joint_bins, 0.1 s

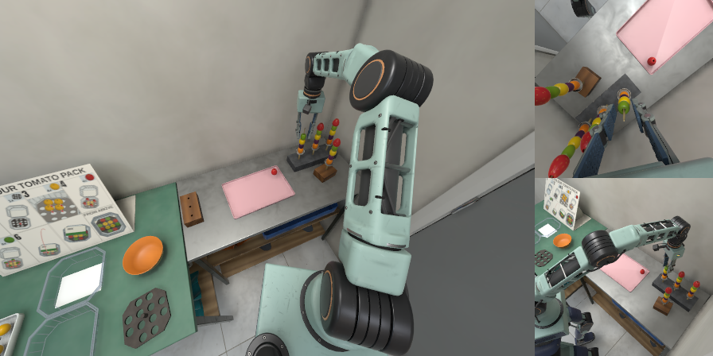R joints 6 50 24 62 -20 71 12, 657 72 203, 0 0 -100, -9 100 0, 35. Torso joints 407. Camera -6 145 716, 60 8 -79, 14 -99 0

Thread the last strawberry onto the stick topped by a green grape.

130 127 132 126 126 132 129 65 128
